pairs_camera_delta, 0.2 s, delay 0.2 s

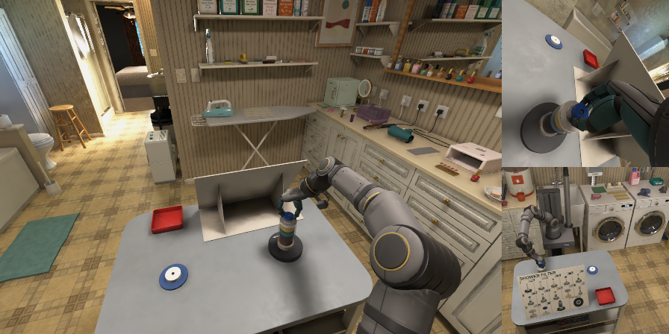R 125 158 737, 2 86 52, -93 -18 32, 24, tips 13 21 105, 17 58 105, 3 57 105. Base. Camera 1538, 0 -86 -51

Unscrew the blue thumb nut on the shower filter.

position x=+0 y=-1 z=+0 rotation rx=-0.4 ry=-30.0 rz=-17.0 grip=-1 thumb thumb_x=+0 thumb_y=-1 thumb_z=+0 index index_x=-1 index_y=+1 index_z=+0 middle middle_x=+0 middle_y=+1 middle_z=+0 | base forward=+0 left=+0 turn_left=+0.0
